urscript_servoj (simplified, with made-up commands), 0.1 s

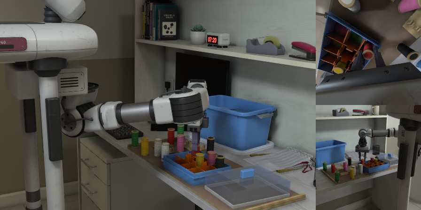R joints 54 101 -88 111 -80 87 -78, 703 14 80, 1 0 -100, 70 71 1, 30. Torso joints 524. Base. Camera -170 -1272 579, 47 86 -22, 88 -48 1
servoj([0.9498, 1.7576, -1.5433, 1.9424, -1.3990, 1.5254, -1.3693])
rq_move(185)
set_torso([0.524])
set_base([0.000, 0.000, 0.0000])

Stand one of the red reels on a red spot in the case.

rq_move(150)
